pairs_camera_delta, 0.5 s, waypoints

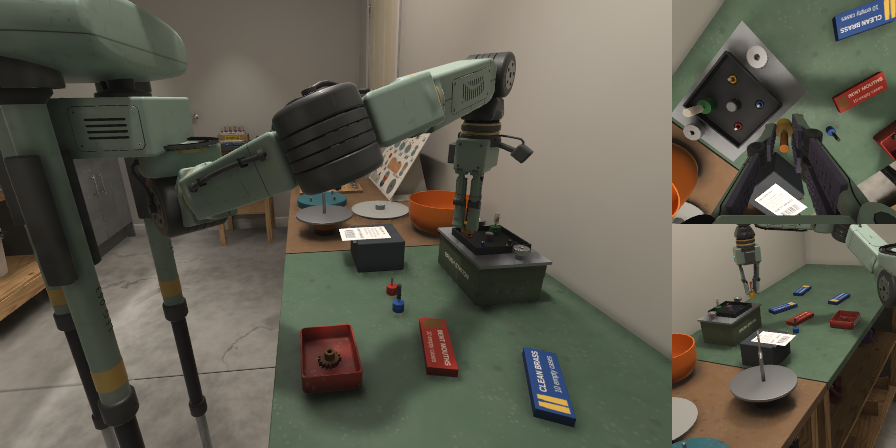R 251 -13 644, 1 94 35, -63 27 -73, 20. Base. Camera 382, -2 -94 -35

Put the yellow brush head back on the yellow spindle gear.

position x=+98 y=-23 z=+19 rotation rx=-0.2 ry=+0.2 rz=-0.5 grip=-20 | base forward=+0 left=+0 turn_left=+0.0
